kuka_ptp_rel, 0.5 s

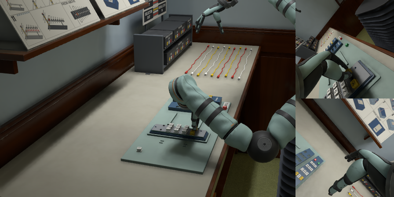R joints 127 71 -81 113 -123 98 -138, 517 -135 1095, 0 0 -100, 100 0 0, 81, tips 13 -10 103, 18 89 104, 3 90 105. L joints 44 40 -2 95 133 -133 -9, 500 233 842, -1 -4 -100, 8 100 -4, 3, tips 13 -29 105, 13 -53 105, 6 -38 56. Torso joints 162. Base. Camera 284 1442 1429, 28 -89 -37, -96 -30 -2

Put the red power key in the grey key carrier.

R: PTP_REL {A1 -0.09, A2 0.04, A3 -0.01, A4 0.04, A5 -0.01, A6 -0.08, A7 0.04}
L: PTP_REL {A1 2.72, A2 1.10, A3 -2.77, A4 2.95, A5 2.15, A6 1.25, A7 4.05}
L: GRIP(11.2)
L: SET_thumb({thumb_x -0.2, thumb_y 5.8, thumb_z 0.1})
L: SET_index({index_x 0.0, index_y -3.1, index_z 0.1})
L: SET_middle({middle_x 0.0, middle_y 1.0, middle_z 3.7})
